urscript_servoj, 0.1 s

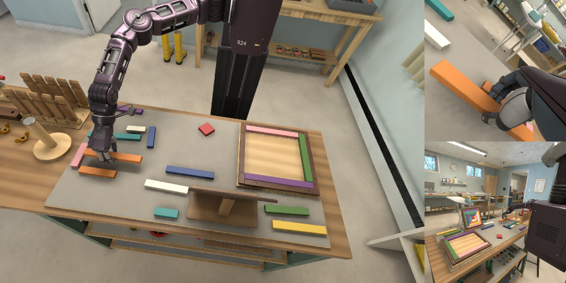R joints 88 52 -114 52 107 -33 -3, 626 -421 60, 0 0 -100, 100 -2 0, 18, tips 13 24 105, 21 55 105, 6 55 106, -8 34 51, -18 33 46. Torso joints 647. Base. Camera 957 -102 665, -59 1 -81, -11 99 9
servoj([1.5434, 0.9076, -1.9815, 0.9012, 1.8638, -0.5744, -0.0504])
rq_move(197)
set_thumb([0.013, 0.024, 0.105])
set_index([0.021, 0.055, 0.105])
set_middle([0.006, 0.055, 0.106])
set_ring([-0.008, 0.034, 0.051])
set_little([-0.018, 0.033, 0.046])
set_torso([0.647])
set_base([0.000, 0.000, 0.0000])

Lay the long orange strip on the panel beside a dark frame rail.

servoj([1.5690, 0.9167, -1.9899, 0.9266, 1.8437, -0.5879, -0.0247])
rq_move(243)
set_thumb([0.015, 0.043, 0.098])
set_index([0.019, 0.046, 0.102])
set_middle([0.005, 0.045, 0.102])
set_ring([-0.008, 0.034, 0.049])
set_little([-0.017, 0.033, 0.044])
set_base([0.000, 0.000, -0.0003])
